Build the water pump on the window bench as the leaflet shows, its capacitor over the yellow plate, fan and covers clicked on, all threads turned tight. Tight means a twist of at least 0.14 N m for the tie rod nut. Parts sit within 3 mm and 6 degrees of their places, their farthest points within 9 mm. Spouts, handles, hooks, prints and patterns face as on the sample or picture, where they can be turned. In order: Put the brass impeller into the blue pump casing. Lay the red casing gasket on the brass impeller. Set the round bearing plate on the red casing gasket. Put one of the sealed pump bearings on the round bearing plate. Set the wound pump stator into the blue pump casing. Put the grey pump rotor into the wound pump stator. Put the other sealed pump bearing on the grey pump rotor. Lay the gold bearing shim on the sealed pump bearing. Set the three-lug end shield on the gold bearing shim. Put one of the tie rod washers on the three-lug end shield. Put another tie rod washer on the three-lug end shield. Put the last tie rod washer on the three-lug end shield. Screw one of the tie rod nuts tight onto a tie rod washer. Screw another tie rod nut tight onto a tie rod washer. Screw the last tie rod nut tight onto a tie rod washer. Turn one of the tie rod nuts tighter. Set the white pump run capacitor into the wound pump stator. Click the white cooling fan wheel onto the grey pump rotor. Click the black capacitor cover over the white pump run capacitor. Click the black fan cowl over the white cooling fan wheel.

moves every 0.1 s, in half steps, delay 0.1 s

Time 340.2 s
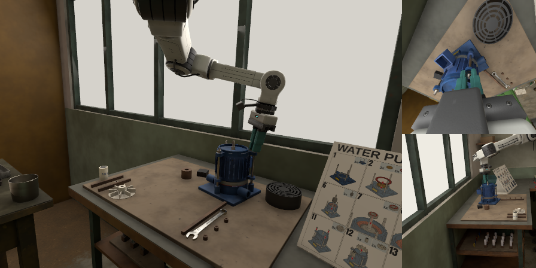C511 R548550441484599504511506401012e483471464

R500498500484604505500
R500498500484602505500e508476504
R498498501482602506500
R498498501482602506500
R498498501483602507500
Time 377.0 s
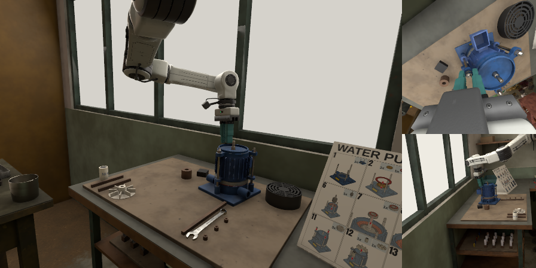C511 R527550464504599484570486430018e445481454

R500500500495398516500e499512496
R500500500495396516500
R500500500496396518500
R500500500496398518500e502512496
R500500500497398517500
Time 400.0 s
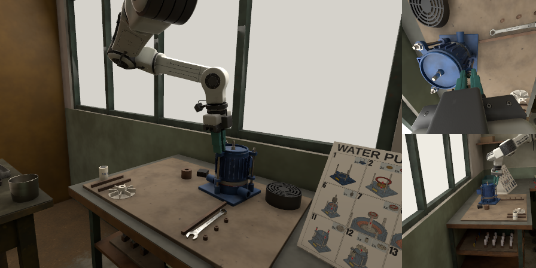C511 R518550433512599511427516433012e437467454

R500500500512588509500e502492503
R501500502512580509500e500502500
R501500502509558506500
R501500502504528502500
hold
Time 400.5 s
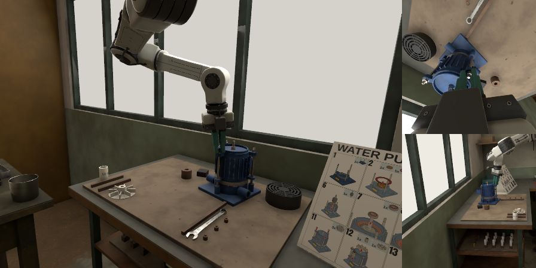C511 R518550433512599511401513491012e438465455

hold
R500500500502504499510
R500500500502502499506
hold
hold
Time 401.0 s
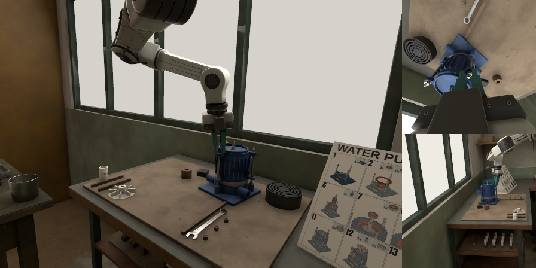C511 R518550433512599512401513492022e438465455

hold
hold
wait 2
R500484500500500500527e496496498
R496470501500496500500e485504489
R479468505497488500500e457512472
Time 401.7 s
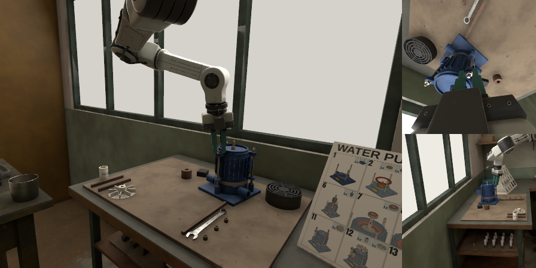C511 R518548434512599512401513493018e436465454

R457476509494480499500e435504458
R427488516493474500500e416484443
R406500524494472502500e405472428
R396506527494472502500
R395510525496474501500
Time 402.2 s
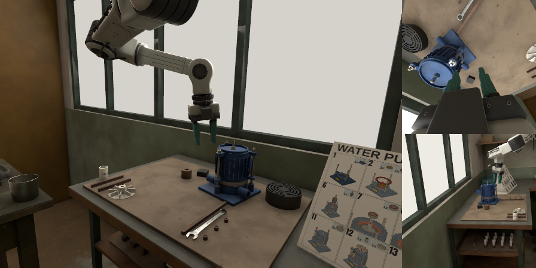C511 R500545438510599509405512472045e413461437

R396514524496476501500
R397516526496476501500
R397518526496476501500
R397520526496476501500
R397522526497478502500
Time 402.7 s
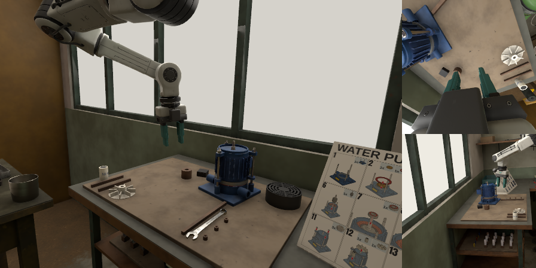C511 R472549445507599507414510450045e397454414

R397524526497478502500
R399524524497478502500
R399524524497478502500
R399526524497478502500
R399528524496476501500
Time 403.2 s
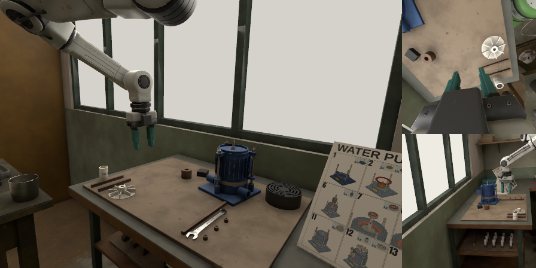C511 R445555452505600505426507433045e391453400

R402530525497476502500
R402532525497476502500
R402536525497474502500
R406540524498474504500
R424542518498474504500
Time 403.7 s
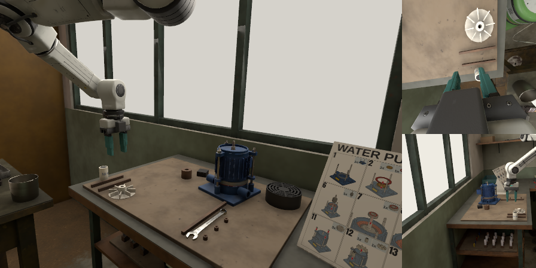C511 R418564458502600502443503418045e390460394

R442538513497476502500
R468526506498484504500
R490514503500492503500
R498504501
hold
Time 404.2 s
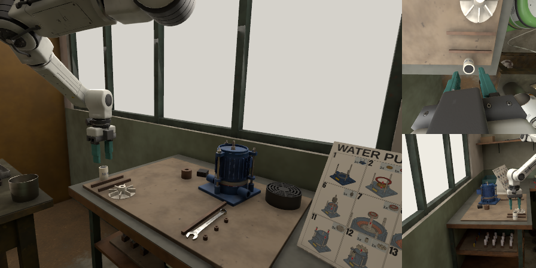C511 R408572461500600500457500410045e391466395

R500500500
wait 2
R500514500
R501530502
R501534502e507520512
R500530500
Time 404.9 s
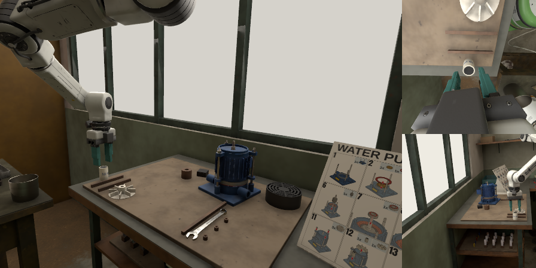C511 R408576461500600500456500410045e392469397

R500520500500498500500
R502512499
hold
hold
hold
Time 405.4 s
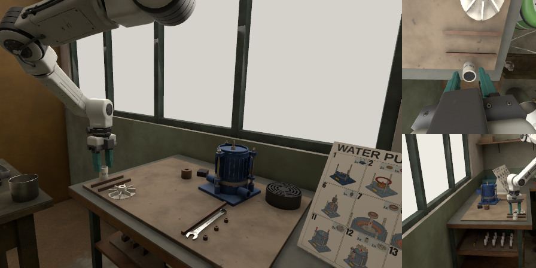C511 R408580461500600500457500410045e393471397

R500498500500500500460
R500498500500500500460
R500500500500500500460
hold
hold
R500498500500500500465
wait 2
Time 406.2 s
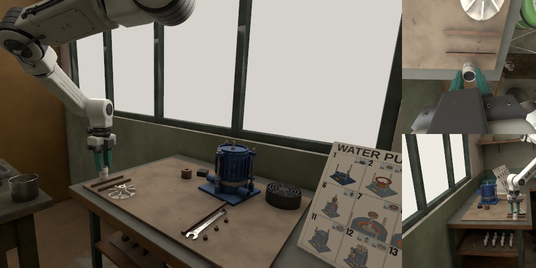C511 R408580461500600500457500410029e392471397

hold
R500500500e501518487
Re501532474
R502492499500498500500e501526477
R509472498500494500500
R526454501500488500500
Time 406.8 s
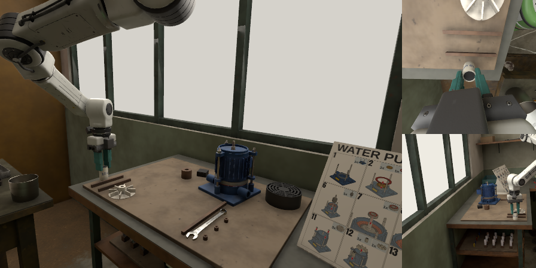C511 R408579461500600500458500409029e392475393

R554440500500480500500
R580434501500476500500
R593436499500478500500
R599442499500478500500
R603446499499478498500
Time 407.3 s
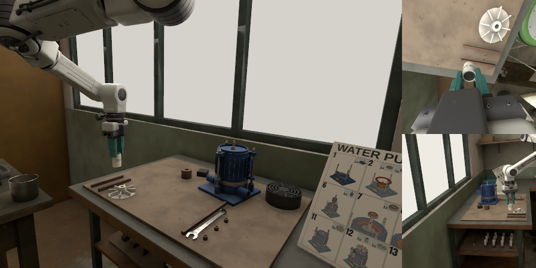C511 R426563461500600501476500403029e391466397

R604450500499480498500e512478551
R604454500500480500500e517484557
R606456499500480500500e522492561
R606458499499480498500
R607458501499482498500
